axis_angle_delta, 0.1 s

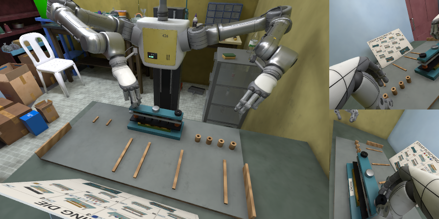R 612 42 138, -3 2 -100, 70 71 0, 21, tips 15 30 134, 26 68 136, 6 67 135, -11 46 60. L 549 459 152, 18 -33 -93, -93 26 -27, 37, tips 14 -24 134, 25 -77 135, 7 -77 135, -11 -43 71. Base. Camera 1085 298 517, -75 -20 -63, -27 96 2

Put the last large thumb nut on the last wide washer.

right position: 0.0 0.0 -0.3; gripper: 0.6; thumb: 0.0 2.1 -0.6; index: -0.2 -1.3 -0.5; middle: 0.0 -0.8 -0.3; ring: 0.0 0.0 0.0
left position: 0.0 0.0 0.0; gripper: 3.7; thumb: 0.0 0.0 0.0; index: 0.1 0.0 0.0; ring: 0.0 0.0 0.0
base: 0.0 0.0 0.0
